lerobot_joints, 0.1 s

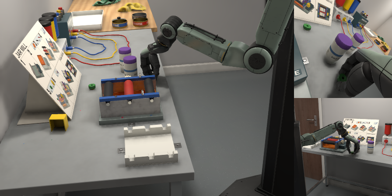R joints 74 7 101 -15 -75 24, 198 -532 28, -1 0 -100, -15 -99 0, 21, tips 19 37 148, 27 77 151, 5 76 150, -16 70 146. Torso joints 667. Base. Camera 1210 491 646, -62 -65 -45, -70 71 -5
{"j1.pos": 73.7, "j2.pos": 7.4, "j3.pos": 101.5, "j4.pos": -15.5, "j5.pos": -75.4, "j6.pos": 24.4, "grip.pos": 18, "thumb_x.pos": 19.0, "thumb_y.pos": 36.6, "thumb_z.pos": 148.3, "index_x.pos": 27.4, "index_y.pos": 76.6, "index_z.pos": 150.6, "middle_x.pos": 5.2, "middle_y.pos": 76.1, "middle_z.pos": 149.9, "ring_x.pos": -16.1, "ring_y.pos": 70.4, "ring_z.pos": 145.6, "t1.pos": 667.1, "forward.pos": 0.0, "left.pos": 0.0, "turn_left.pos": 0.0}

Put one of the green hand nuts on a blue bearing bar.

{"j1.pos": 74.1, "j2.pos": 7.4, "j3.pos": 106.2, "j4.pos": -14.1, "j5.pos": -78.3, "j6.pos": 23.7, "grip.pos": 5, "thumb_x.pos": 22.0, "thumb_y.pos": 55.6, "thumb_z.pos": 142.3, "index_x.pos": 26.5, "index_y.pos": 63.6, "index_z.pos": 147.2, "middle_x.pos": 5.8, "middle_y.pos": 70.1, "middle_z.pos": 147.8, "ring_x.pos": -16.1, "ring_y.pos": 70.9, "ring_z.pos": 145.6, "t1.pos": 667.1, "forward.pos": 0.1, "left.pos": 0.0, "turn_left.pos": 0.0}
